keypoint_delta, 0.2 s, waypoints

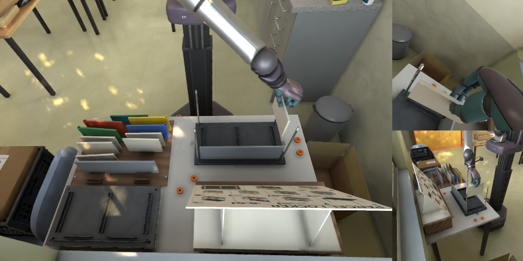R 284 648 561, 0 100 0, 100 0 -3, 3, tips 14 37 124, 23 54 125, 6 55 125, -10 42 56, -22 42 51. Base. Camera 917, -5 82 57, 100 6 0

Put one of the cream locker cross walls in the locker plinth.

R516558502504501500495501500t502513496i498492497m500495497r500500500l500500500
